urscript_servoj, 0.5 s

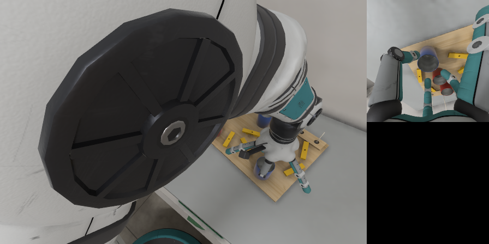R joints 6 34 105 0 42 -17, 585 -58 102, 0 0 -100, 98 19 0, 64, tips 0 -40 146, 113 -37 129, 23 33 147, -24 32 146, -113 -37 129. Torso joints 712. Base. Camera 269 -102 672, 36 49 -80, 70 -71 -12
servoj([0.1104, 0.5902, 1.8241, -0.0005, 0.7264, -0.2966])
rq_move(151)
set_thumb([0.000, -0.040, 0.146])
set_index([0.113, -0.037, 0.129])
set_middle([0.023, 0.033, 0.147])
set_ring([-0.024, 0.032, 0.146])
set_little([-0.113, -0.037, 0.129])
set_torso([0.712])
set_base([0.000, 0.000, 0.0000])

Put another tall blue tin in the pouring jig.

servoj([0.1103, 0.6418, 1.8217, -0.0011, 0.6767, -0.2958])
rq_move(157)
set_thumb([0.000, -0.039, 0.146])
set_index([0.114, -0.037, 0.129])
set_middle([0.023, 0.031, 0.147])
set_ring([-0.023, 0.032, 0.147])
set_little([-0.114, -0.037, 0.129])
set_base([0.000, 0.000, 0.0001])
